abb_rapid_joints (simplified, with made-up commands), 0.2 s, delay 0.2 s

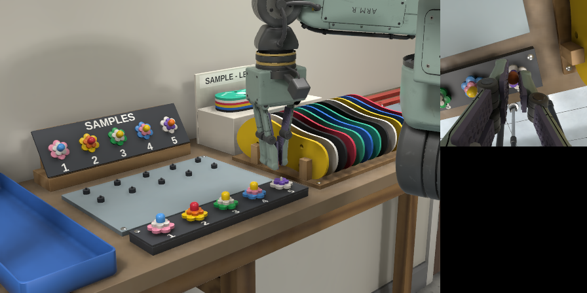R joints 75 104 -70 128 -67 96 -108, 570 -44 61, 1 0 -100, -25 -97 0, 11. Torso joints 543. Base. Camera -98 581 357, 76 -58 -29, -61 -79 -3
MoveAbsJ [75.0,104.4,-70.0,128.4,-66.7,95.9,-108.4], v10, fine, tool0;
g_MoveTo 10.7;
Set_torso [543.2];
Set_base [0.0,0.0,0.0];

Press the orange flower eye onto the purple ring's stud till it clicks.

MoveAbsJ [76.1,104.0,-69.6,129.8,-66.1,96.1,-108.1], v30, fine, tool0;
g_MoveTo 7.5;
Set_base [0.1,0.0,0.0];
